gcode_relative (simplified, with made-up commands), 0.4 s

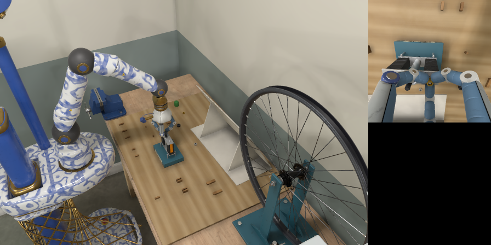R 461 -62 131, -1 -1 -100, 47 88 -1, 7, tips 0 -10 133, 10 5 133, -11 7 133. Base. Camera 127 -1099 1140, 29 69 -66, 90 -42 -4

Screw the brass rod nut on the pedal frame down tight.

G91 G1 X-0.2 Y0.3 Z-0.4 A-0.1 B-0.1 C-36.8 S0.0
M100 (thumb) 0.0 2.3 -3.8
M100 (index) -5.4 -2.8 -5.0
M100 (middle) 7.1 -3.9 -5.4
